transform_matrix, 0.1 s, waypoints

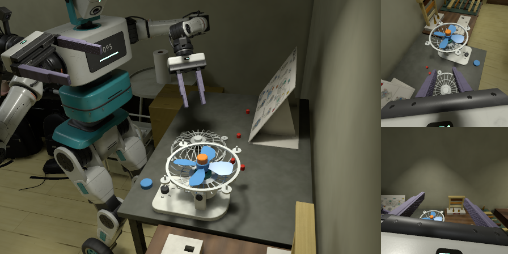R 411 -348 503, 96 22 -15, 20 -97 -14, 128. L 498 10 236, 43 -44 -79, -72 -69 0, 50. Base. Camera 1002 -831 773, -45 71 -54, 87 50 -6
right matrix: 0.173 0.199 0.965 0.411 -0.101 -0.971 0.218 -0.348 0.980 -0.135 -0.148 0.503; gripper: 0.128
left matrix: 0.545 -0.719 0.431 0.498 -0.566 -0.695 -0.443 0.010 0.618 -0.002 -0.786 0.236; gripper: 0.050
base: 0.000 0.000 0.000

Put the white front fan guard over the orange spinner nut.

right matrix: 0.177 0.200 0.964 0.415 -0.103 -0.970 0.220 -0.349 0.979 -0.138 -0.151 0.501
left matrix: 0.549 -0.719 0.426 0.501 -0.568 -0.695 -0.441 0.009 0.613 0.000 -0.790 0.235
base: 0.000 -0.001 0.000
